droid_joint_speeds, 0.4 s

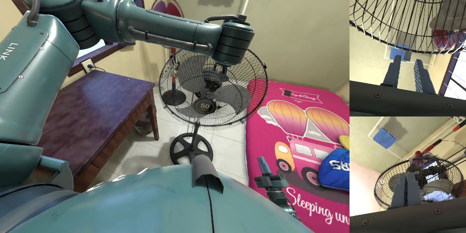R joints -13 34 -17 64 19 57 -47, 415 -362 660, 95 26 19, 4 50 -87, 3. L joints 111 9 -99 100 31 -83 97, 575 -48 1125, 98 -5 -21, 5 100 1, 25. Torso joints 321. Base. Head 11 49. Camera 106 16 1246, 65 13 -75, 20 -98 0

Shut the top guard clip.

[0.00, 0.00, 0.00, 0.00, 0.00, 0.00, 0.00, 0.94, 0.02, 0.01, 0.13, -0.08, 0.30, 0.01, -0.18, 0.78, 0.000, 0.000, 0.000, 0.000, 0.00, 0.00]
